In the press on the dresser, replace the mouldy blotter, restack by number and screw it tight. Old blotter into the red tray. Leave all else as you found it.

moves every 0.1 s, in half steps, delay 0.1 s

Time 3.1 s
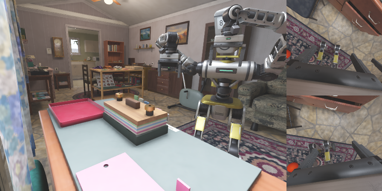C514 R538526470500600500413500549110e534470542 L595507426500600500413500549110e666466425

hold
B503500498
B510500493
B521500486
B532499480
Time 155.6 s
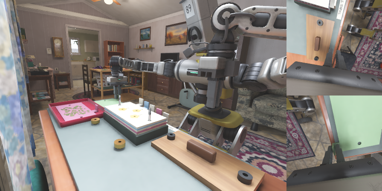C514 R461560467500600500421500439004e489514533 L548532349500600500579500561012e614491323

hold
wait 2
R500498500494500501500
R500496500488500503500
R501492498476502504500
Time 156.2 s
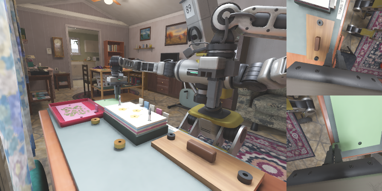C514 R461560467500600498421499439004e490514534 L548532349500600500579500561012e614491323

R503488497468504505500
R501486498464504507500
R503480497464502507500e552516537
R500450497476502504500e529512518
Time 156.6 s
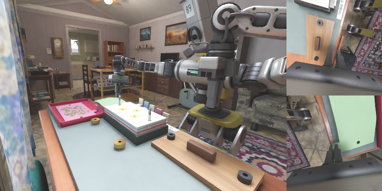C514 R462558467495597477420483443004e499516542 L548532349500600500579500561012e614491323

R500416497489502501500e498500496
R502396494497500500500e475490483
R508398486
R525428456
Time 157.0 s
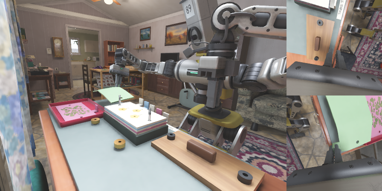C514 R462541466493594466420474446004e500516543 L548532349500600500579500561012e614491323

R541464423
R551486405
R553496402
R553502402e450466437
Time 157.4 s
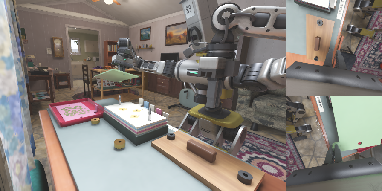C514 R470531452493594466420474446004e489511533 L548532349500600500579500561012e614491323

R553502402e452462426
R553500402e455460415
R553500402
R551500405
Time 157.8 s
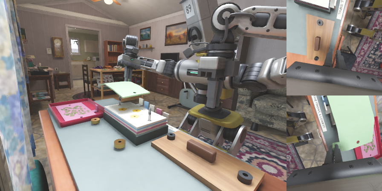C514 R481531430493594466420475446004e478503517 L548532349500600500579500561012e614491323

R547500412
R537504432
R525508456
R513514477
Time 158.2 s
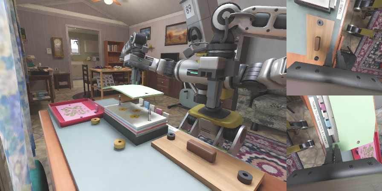C514 R491531411493594466420475446004e472497496 L548532349500600500579500561012e614491323

R505518491
R501514498
hold
hold
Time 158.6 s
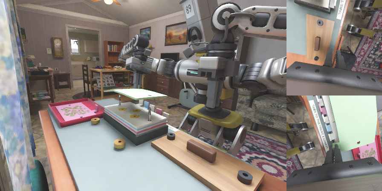C514 R493534408493594466420474446004e472497493 L548532349500600500579500561012e614491323

hold
R500502500504500501500
R499504502510500503500
R499506502519500508500
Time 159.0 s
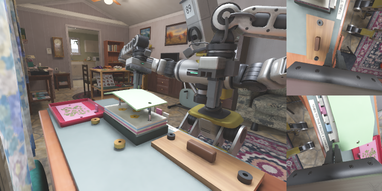C514 R493535408493594467420475445004e472497493 L548532349500600500579500561012e614491323

R497508503525500510500e504474457
R497508503522500510500
R499506502515500507500
R502510501509500502500
